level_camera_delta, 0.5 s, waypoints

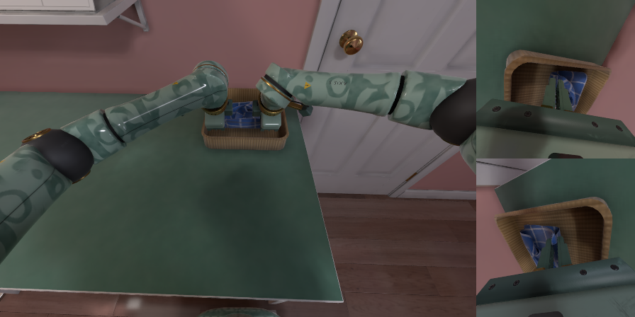R 82 404 468, 0 87 49, 0 49 -87, 9. L -59 404 470, 0 87 49, -1 -49 87, 4. Base. Head 0 52. Camera 458, 0 78 62, 100 0 0

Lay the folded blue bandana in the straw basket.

R500508489495500500495 L500508488494500500502 B500500500
